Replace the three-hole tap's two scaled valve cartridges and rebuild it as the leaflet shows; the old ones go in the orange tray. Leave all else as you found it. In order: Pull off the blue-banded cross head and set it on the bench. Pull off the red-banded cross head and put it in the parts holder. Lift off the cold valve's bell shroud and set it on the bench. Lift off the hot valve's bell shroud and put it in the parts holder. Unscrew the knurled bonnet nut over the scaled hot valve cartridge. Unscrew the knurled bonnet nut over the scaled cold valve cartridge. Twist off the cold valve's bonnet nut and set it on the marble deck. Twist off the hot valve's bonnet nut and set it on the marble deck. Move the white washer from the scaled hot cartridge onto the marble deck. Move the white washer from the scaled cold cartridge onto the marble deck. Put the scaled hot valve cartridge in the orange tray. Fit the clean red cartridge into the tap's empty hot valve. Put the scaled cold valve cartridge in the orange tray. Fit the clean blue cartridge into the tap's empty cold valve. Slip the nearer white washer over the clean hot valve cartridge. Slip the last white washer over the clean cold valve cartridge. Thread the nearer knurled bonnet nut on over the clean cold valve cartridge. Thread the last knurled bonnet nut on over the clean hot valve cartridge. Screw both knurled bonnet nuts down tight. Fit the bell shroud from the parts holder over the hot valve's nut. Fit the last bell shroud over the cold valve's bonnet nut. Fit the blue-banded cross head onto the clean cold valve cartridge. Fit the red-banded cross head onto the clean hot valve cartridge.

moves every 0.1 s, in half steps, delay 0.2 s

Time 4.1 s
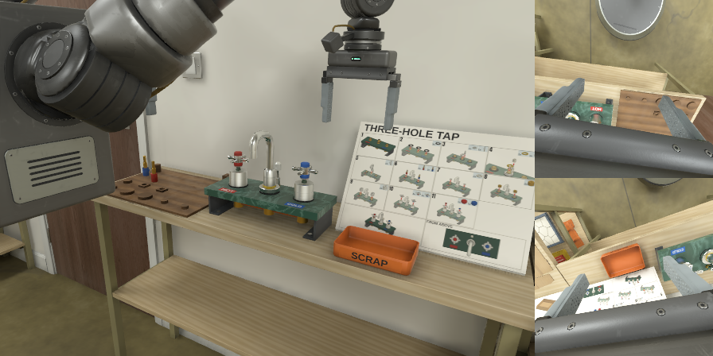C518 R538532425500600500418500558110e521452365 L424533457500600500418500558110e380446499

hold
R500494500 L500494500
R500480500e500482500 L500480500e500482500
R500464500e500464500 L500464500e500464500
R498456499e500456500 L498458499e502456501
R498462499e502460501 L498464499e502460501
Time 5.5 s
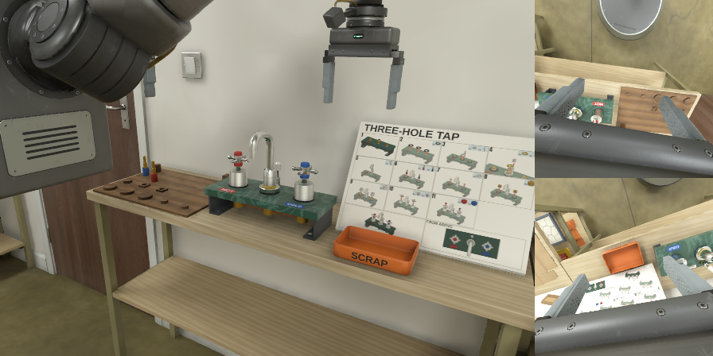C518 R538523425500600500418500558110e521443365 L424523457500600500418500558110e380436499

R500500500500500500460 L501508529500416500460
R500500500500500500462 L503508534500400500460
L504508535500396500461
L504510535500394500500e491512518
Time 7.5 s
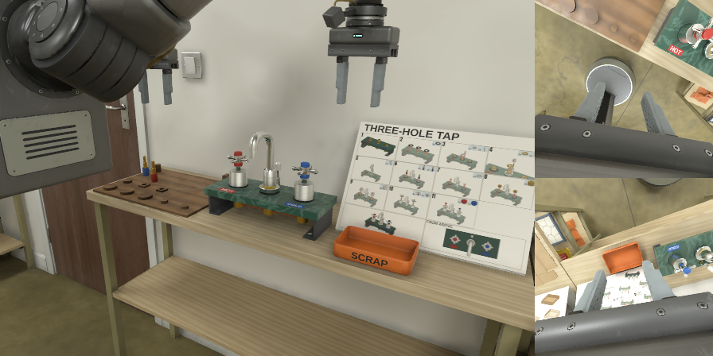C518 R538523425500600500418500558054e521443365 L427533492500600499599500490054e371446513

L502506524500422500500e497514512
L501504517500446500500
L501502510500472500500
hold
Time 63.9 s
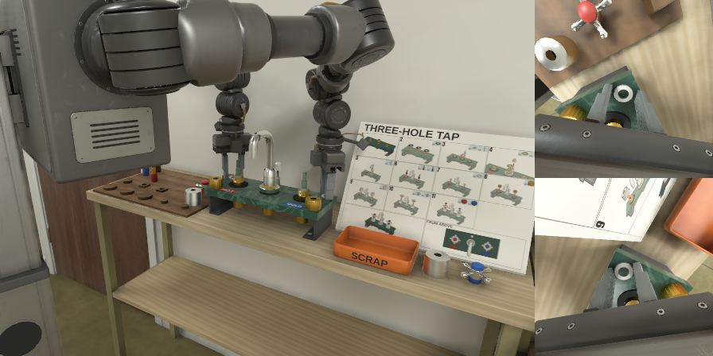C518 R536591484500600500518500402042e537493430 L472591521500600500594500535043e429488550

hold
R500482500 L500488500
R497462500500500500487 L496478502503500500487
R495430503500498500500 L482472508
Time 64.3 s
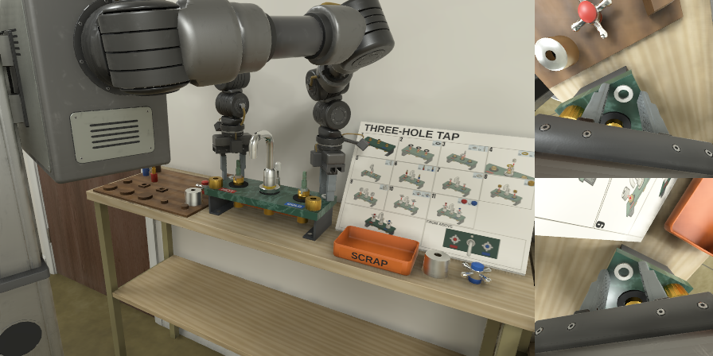C518 R536590484500600500518500402043e537492429 L472590521500600500594500535043e429487550

R486412509500494500500 L466474518504500501500
R465406531500484500500e474432517 L443482530506500502500e460476521
R441418550499472502500e456438539 L423494539507500504500e451482526
R425424562499466502500 L411502547507500504500e443490530
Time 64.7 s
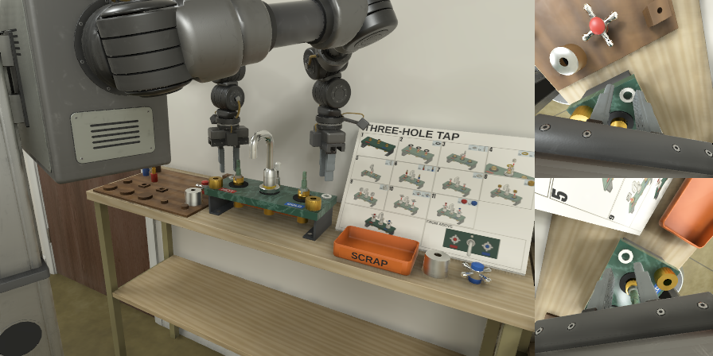C518 R533573487500600500524500403030e535481430 L465585524499600503594500535030e424483553

R417424568500462500500 L404504552509500505500
R413430567500460500500 L407502549510500504500e427506535
R407440562500456500500 L408500548510500504500e423518534
R394468546500454500500 L407500549512500505500
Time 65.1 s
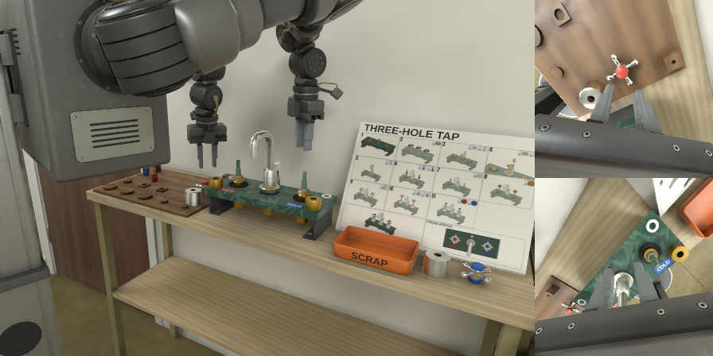C518 R516558500500600500549500413030e521470441 L446586534497600509594500535030e410482560

R383496528500452500500 L406502551512500505500
R380526510500454500500 L406502551510500504500
R384544497500456500500 L407502549509500505500
R403554490500464500500 L415500543509500505500
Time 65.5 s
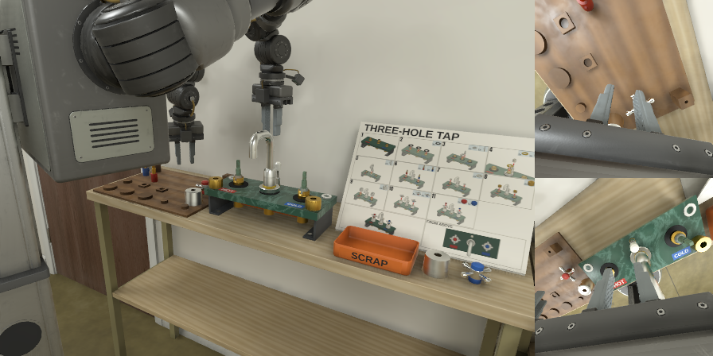C518 R493556507500600500575500434030e508467450 L426586545494598517594499535030e392484565

R423558491500472503500 L426500539510500504500
R457564495500484503500 L441500531507500504500e444500504
R486566498 L455500524506500502500e457498500
R498554499 L470500516
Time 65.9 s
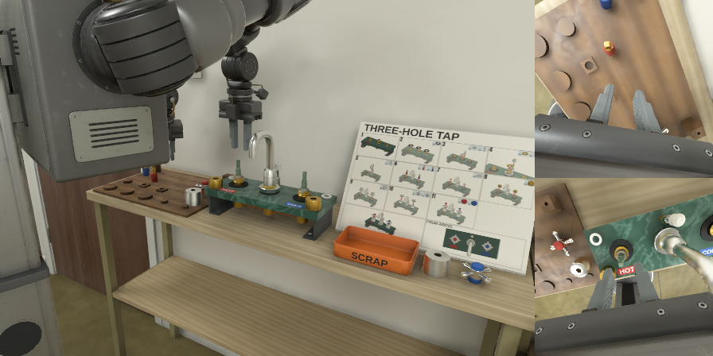C518 R477568506500600500587500450030e504473455 L411586553492597522594500535030e377485567

R501534498500500500470 L481500510503500503500
R500514500
L497500500
hold
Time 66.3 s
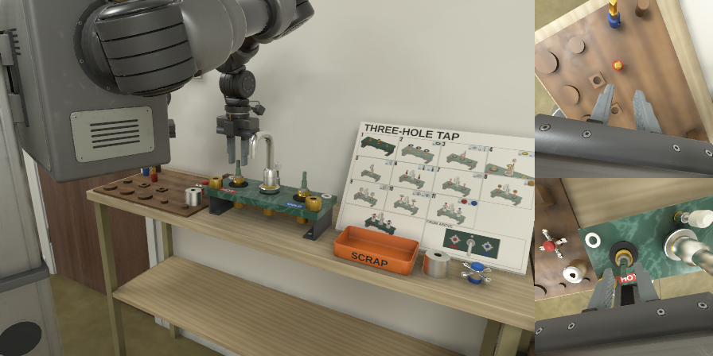C518 R476576505500600500587500451017e503479457 L406586556491597525594500535030e372485567

hold
hold
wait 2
R500484500 L500500500498498499500
R503464500 L499500502
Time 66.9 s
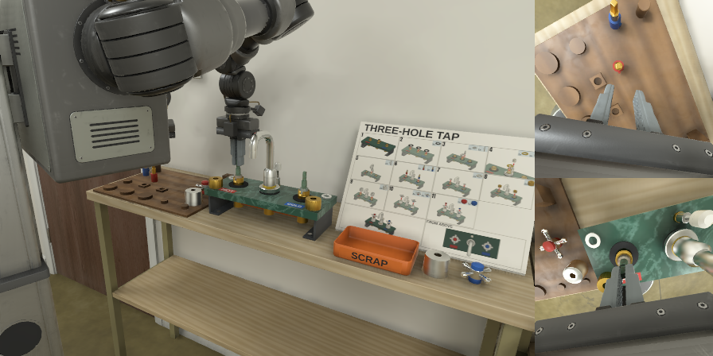C518 R476576505500600500587500451007e503479457 L406586556491596525594500535030e372485567

R507438501 L497500503498496499500
R520422501e501442480 L495500503496496499500
R550416504e509438471 L493500505494494498500
R578426504e518448468 L492500506493492496500
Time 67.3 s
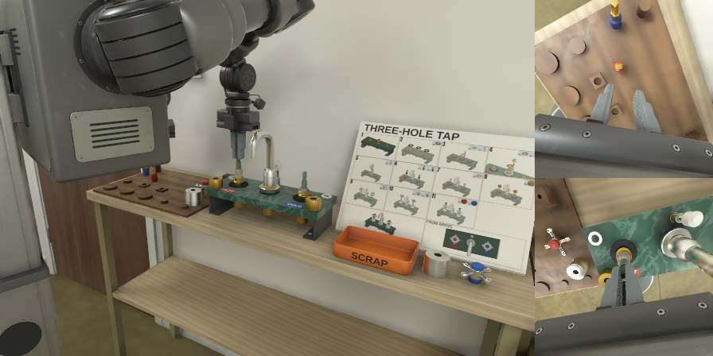C518 R477567506500600500587500451007e504471454 L406586556491597523593500537030e370486567

R600430507 L492502509491490495500
R609434502 L492502512490488494500
R609450484 L490502512488486495500
R605472461 L487502512487486494500
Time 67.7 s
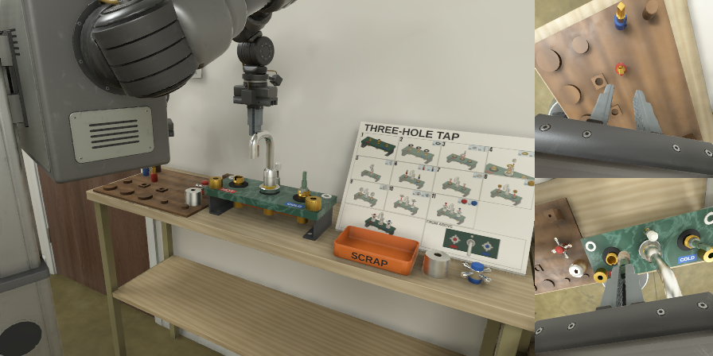C518 R494551507500600500587500451007e508461447 L404587558493598517591500542030e361487567

R596502435 L487504512488484492500e447528491
R587524414 L488506511488484492500
R578540404 L489508509490484494500
R574542403 L492508509492486493500
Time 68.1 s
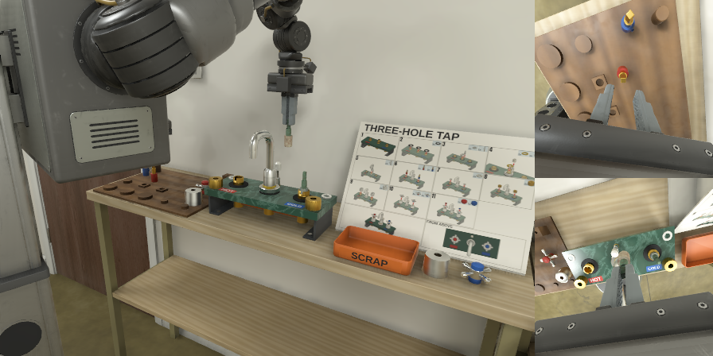C518 R515548497500600500587500451007e521460435 L401588560496600507585500552030e351491565

R571544403 L495510506495486496500
R570542404e559514419 L493512505497486497500
R573544404e552514418 L495514503497488497500e489518498
R571544406e548522417 L497512503498490499500e490520502
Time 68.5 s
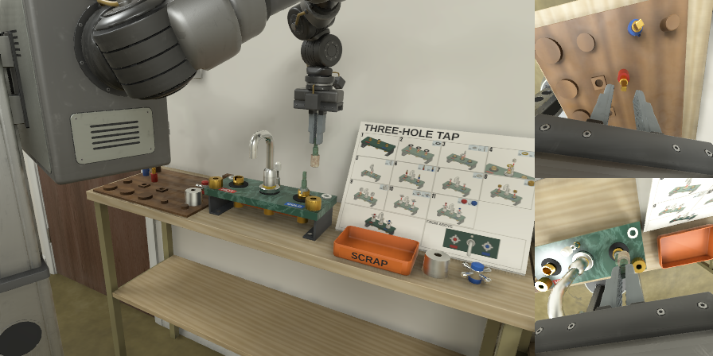C518 R531557477500600500587500451007e536463417 L400590562499600502579500561030e346493564

R568544406e550540411 L497512500498492499500
R569542409e546544413 L500510500500492500500
R557546425e538552429 L501508498500494500500
R542552446e528552450 L501506498500494500500
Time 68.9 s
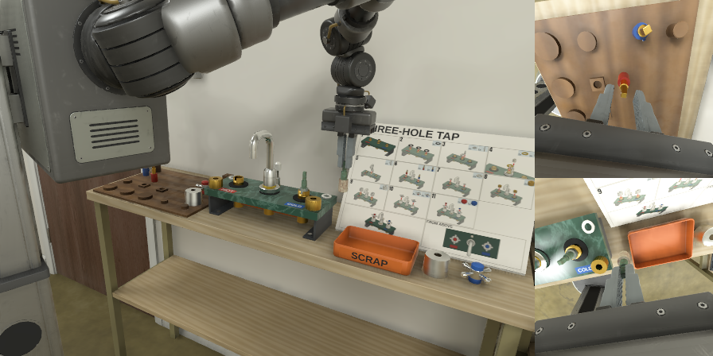C518 R546566457500600500587500451007e546470400 L399592563500600500575500566030e345496564

R521560470e517548478 L499506502
R508562491e510540498 L499506502500498500500
R500550500 L499504502500498500500
R499530502 L500502500500498500470
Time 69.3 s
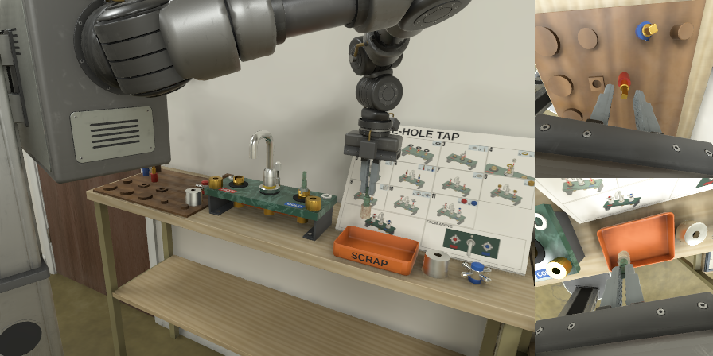C518 R553578447499600500587500451007e550480394 L399594562500600500572500569030e346496564

R498514499
hold
R500500500
hold
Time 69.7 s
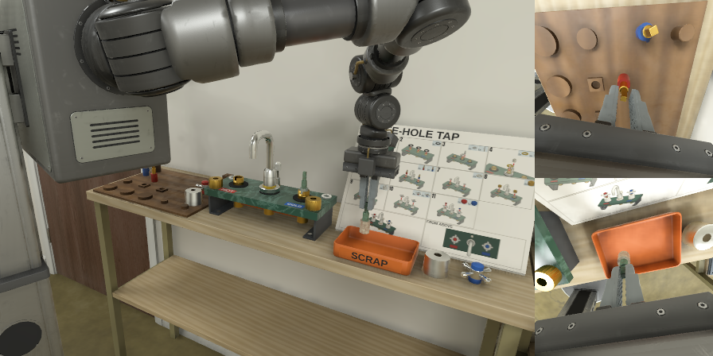C518 R553584447500600500587500451007e551483395 L399594563500600500572500570008e346496564

hold
hold
L505486497500502500500
R500502500 L514474491500506500500
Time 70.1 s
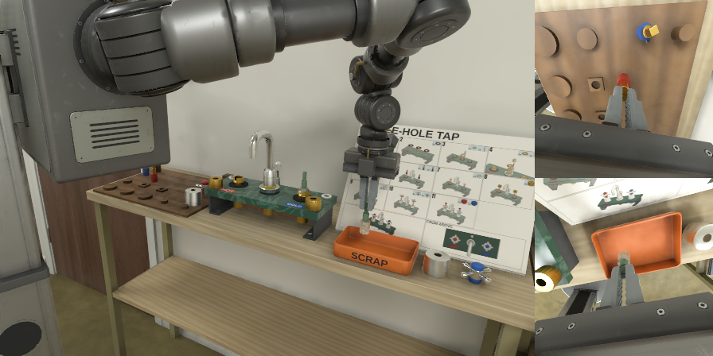C518 R553584448500600500587500451007e551483395 L399594563500600500572500570007e346496564

R498504499 L538468472500518500500
R500508497 L565470450500532500500
R501512498 L588468436500542500500
R501516498 L600466428500546500500e623470514
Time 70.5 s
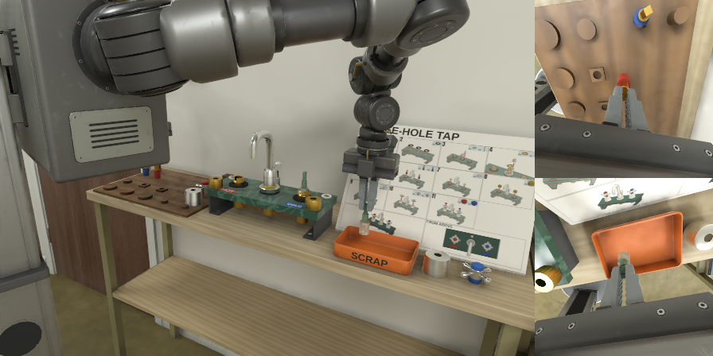C518 R553584447500600500587500451007e551484395 L406589557500600500580500560007e353494566

R501516498 L602466425500548500500e632464506
R500518497 L601466423500548500500e636464496
R498518499 L601464423498548499500e632468485
R498518499 L602464425497548500500e629468477
